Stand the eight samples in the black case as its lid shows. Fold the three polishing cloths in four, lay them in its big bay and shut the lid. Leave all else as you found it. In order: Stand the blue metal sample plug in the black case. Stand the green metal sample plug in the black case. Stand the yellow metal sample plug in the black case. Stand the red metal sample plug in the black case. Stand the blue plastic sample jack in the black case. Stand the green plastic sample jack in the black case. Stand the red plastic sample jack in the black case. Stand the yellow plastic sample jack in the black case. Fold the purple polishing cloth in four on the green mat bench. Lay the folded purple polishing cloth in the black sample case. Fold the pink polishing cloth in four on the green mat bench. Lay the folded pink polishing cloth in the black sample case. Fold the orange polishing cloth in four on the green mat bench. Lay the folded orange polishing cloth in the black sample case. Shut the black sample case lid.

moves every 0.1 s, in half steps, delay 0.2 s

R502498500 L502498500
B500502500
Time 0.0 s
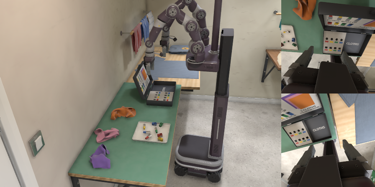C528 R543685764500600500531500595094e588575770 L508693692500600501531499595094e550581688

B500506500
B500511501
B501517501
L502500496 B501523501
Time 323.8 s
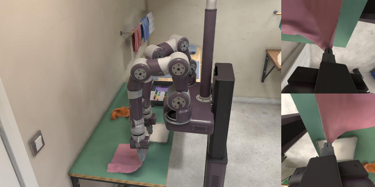C528 R501735554513599509403511521002e512613561 L488735497506599487597491478002e494610504

R508502499500500498500 L510502499500500498500
R518506498 L518506496
R526508497498500496500 L526510495498500496500
R532510496498500496500 L530510494498500496500
R528510497 L528508497500500496500
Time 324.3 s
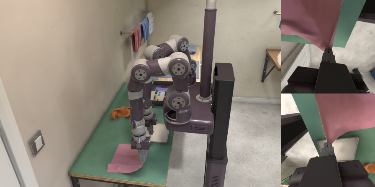C528 R505736553515598508403513521002e512613560 L491737496509599486597489479002e495611503

R522506497500500496500 L522506497e498506498
R512502499 L512502499500500498500
L504500500
hold
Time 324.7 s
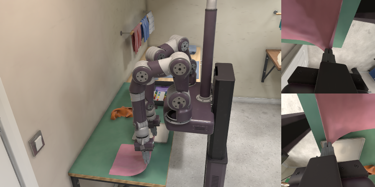C528 R508737552517598508403515521002e513615559 L495738495510599486597487479002e495613503

hold
hold
R498498502 L500498502
R484494502 L484494502
R466490502 L466488502
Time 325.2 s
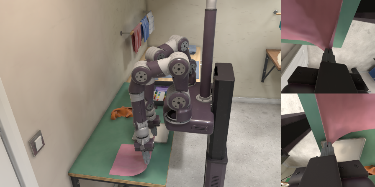C528 R508737552517598508403515521002e513615559 L495738495510598486597487479002e495613503

R446486504 L446484504
R432484506 L432484506
R427488509 L427488511498500498500
R427496513500500498500 L427494515
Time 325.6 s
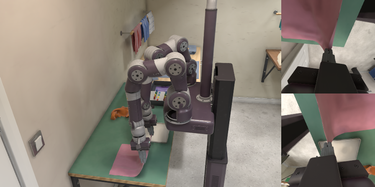C528 R499735553517598508403515521002e509614562 L486736495510598486597487479002e486610503

R431506516500500496500 L429504516498500496500
R434514518500500496500 L431512516500500496500
R435524516500500496500 L431520516499500494500
R439530515499500494500 L435526516497502494500
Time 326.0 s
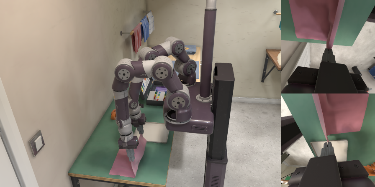C528 R484735555520598508404518521002e501619565 L471736498513598485596484479002e472612506

R447536514497500492500 L445532513497502492500
R455540513497500492500 L453536512497500492500
R461542511497502492500 L459540511497498492500
R465544510497500492500 L463544508497500492500
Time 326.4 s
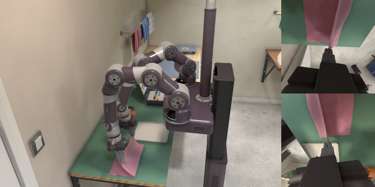C528 R471742558526596506405524520002e493631568 L458742501519597483595478478002e464621509

R469546510497500492500 L467544508499500492500
R475544507499500494500e475562507 L473540507499500494500e488536501
R483536506 L481532506
R488526503500500498500 L488524503498500498500
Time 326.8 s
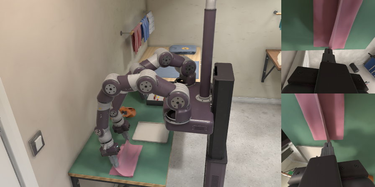C528 R463751560532595505407531520002e487646570 L450752503526595483593471479002e459633510

R494512503 L496512502
hold
hold
hold
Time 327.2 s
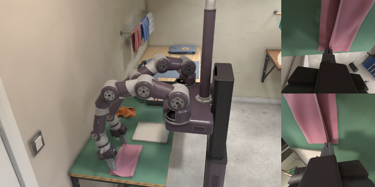C528 R461756560534594505408532520002e486651571 L448756503527595482593470480002e458638510

R498502502 L496502500
R494506503e490510501 L492508503e496508500
R489510505 L488512503
R487512506 L488514503
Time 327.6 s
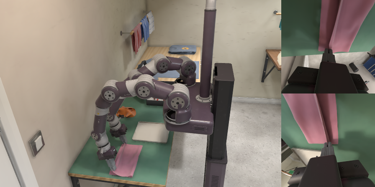C528 R460757560534594505407532520002e485651571 L447757504527595482593470480002e458639510

R487510506 L488512503
R493508505 L494508503
L498502502
hold
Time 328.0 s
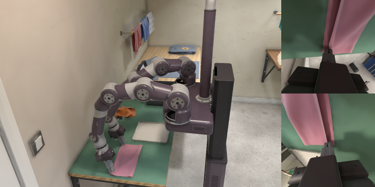C528 R457759561534594505408532520002e484655571 L444760504527595482593470480002e457642510

Re494492501 Le510508499
L502498500
hold
hold
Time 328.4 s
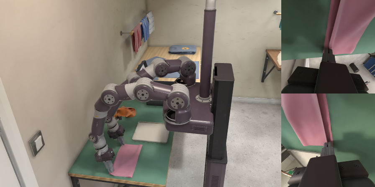C528 R457760561533594505407532520002e483655571 L444760504527595482593470480002e458643510

R500498502500500500518 L502498502500500500518
R500496502 L500496502
R498496502 L498496502
R496494502 L496494502
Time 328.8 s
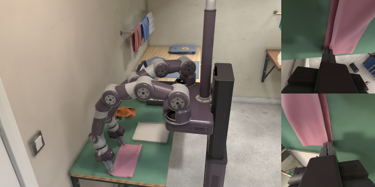C528 R457760561534594505407532520020e483655571 L444760504527595482593470480020e458643510

R485490506500500504500 L487490506500500504500
R473480507501500508506 L473480509501500508506
R471464507502500514500e488456499 L469462512504500514500
R473446507504500518504 L475446511504500518504
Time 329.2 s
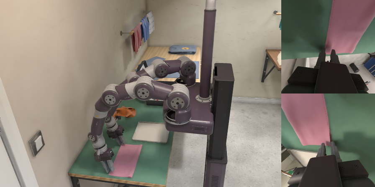C528 R454758562532595505407530521026e482654572 L441759505525595482594472479026e458642511

R484430504505500522500 L487430510505500522500
R496426500505500522500 L499426508505500522500
R502448500504498514500 L503448506
R504478502
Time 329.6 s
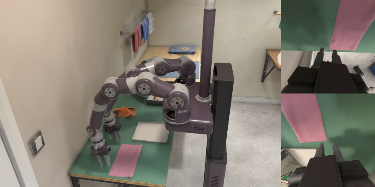C528 R449747563519598507404517521030e482635570 L436747507512598485597485479030e461626511

L500498502500500500500
hold
hold
R513496511498510504500 L508496497500492500503
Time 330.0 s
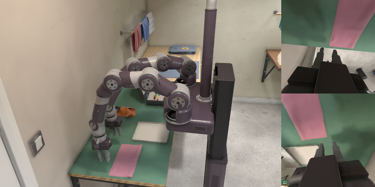C528 R449742563515598508403513521030e483632570 L436743507508599486597489479030e462624511

R527494521497518506500 L509496495502482502506
R536492532497526508500 L511498493502474504500
R541492537497530510500 L513498492502468504504
R545492541497534510500 L513498490502464504500
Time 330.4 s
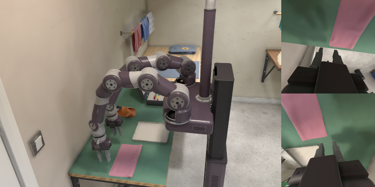C528 R452742565513599506405511529030e483627573 L437743506509599488599490487036e462623509

R547492543497534510500 L513498490502464504504
R547492543499534510500 L517498492502464504500
R549494541499534508500 L517498492502464504500
R551494540501536506500 L517500494502464504500
